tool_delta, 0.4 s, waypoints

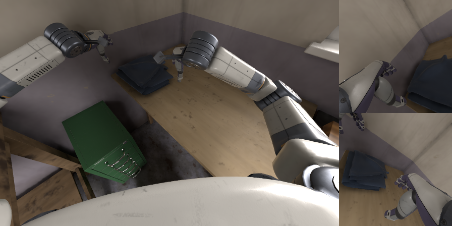R 34 303 454, -5 95 30, -17 -30 94, 80, tips 15 0 124, 21 95 125, 4 94 125, -13 95 122, -27 93 108. L -294 282 574, 4 88 47, -2 48 -88, 80, tips 14 1 125, 21 -94 125, 4 -94 126, -13 -95 121, -28 -95 107. Base. Head -9 54. Camera 489, 0 81 59, 100 0 0

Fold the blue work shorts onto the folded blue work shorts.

R455507489505501496511t500494500i500505500m500506500r500506500l499507497 L506491486497497498510t500505500i500495500m500495500r500495500l500495498 B500500500 E501500
